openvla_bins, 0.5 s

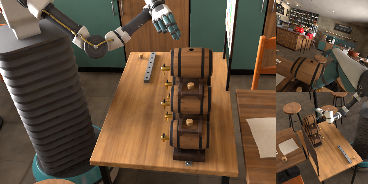R 141 -204 1088, 44 90 3, -15 11 -98, 96, tips 15 -12 123, 24 106 124, 7 106 125, -10 40 67, -21 39 60. Base. Camera 918, -10 -79 -60

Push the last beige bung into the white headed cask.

129 120 156 122 81 117 163 128 148 129 128 109 129 128 111 128 128 128 128 128 128 128 128 128 128
